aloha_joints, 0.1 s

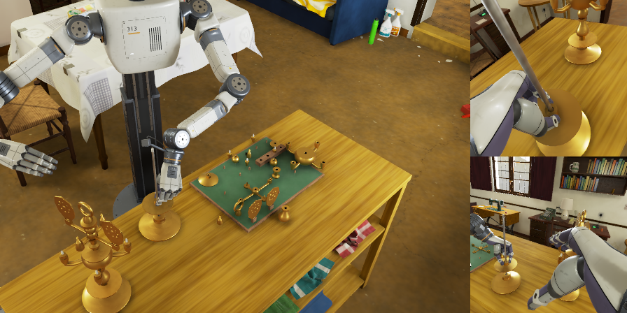R joints 31 63 -13 69 129 -77 -40, 550 -425 1179, 2 69 -72, 79 44 44, 96, tips 15 -12 123, 21 106 124, 4 106 125, -13 107 122, -28 104 102. L joints 58 11 -80 75 33 -49 73, 611 -107 957, -4 -37 -93, -99 14 -1, 9, tips 15 -29 124, 15 -62 126, 7 -45 63, -10 -43 56, -22 -42 51. Torso joints 844. Base. Camera 1721 -324 2156, -68 31 -66, 38 93 4
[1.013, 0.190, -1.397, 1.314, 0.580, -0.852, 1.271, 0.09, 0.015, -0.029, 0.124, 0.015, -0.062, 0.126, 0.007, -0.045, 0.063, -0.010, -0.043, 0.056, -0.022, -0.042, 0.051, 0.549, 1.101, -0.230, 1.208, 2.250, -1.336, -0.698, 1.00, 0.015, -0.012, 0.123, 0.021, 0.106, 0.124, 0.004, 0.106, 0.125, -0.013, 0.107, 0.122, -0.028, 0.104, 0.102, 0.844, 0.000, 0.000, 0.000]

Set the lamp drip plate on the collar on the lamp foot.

[0.967, 0.166, -1.419, 1.234, 0.535, -0.774, 1.278, 0.00, 0.017, -0.045, 0.120, 0.018, -0.046, 0.120, 0.006, -0.045, 0.063, -0.010, -0.043, 0.056, -0.021, -0.041, 0.051, 0.549, 1.102, -0.229, 1.209, 2.250, -1.336, -0.698, 1.00, 0.015, -0.012, 0.123, 0.021, 0.106, 0.124, 0.004, 0.106, 0.125, -0.013, 0.107, 0.122, -0.028, 0.104, 0.102, 0.843, 0.000, 0.000, 0.000]
